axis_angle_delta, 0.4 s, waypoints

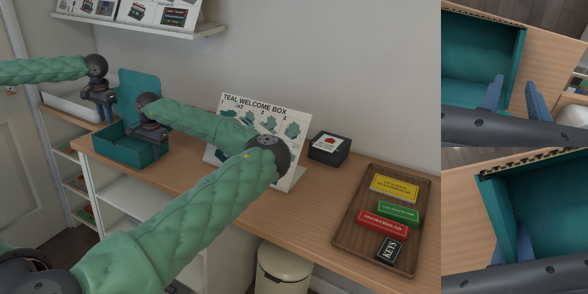R 739 140 16, 0 0 -100, 2 100 0, 9. L 744 373 110, 2 1 -100, 4 100 1, 35. Base. Camera -24 -576 661, 75 43 -51, 50 -87 1

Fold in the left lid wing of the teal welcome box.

right position: -0.1 0.2 -0.6; rotation: -0.10 0.67 0.73 0.5; gripper: 0.4
left position: 1.8 6.8 3.0; rotation: -0.43 -0.41 -0.80 34.1; gripper: 1.4
base: 0.0 0.0 0.0
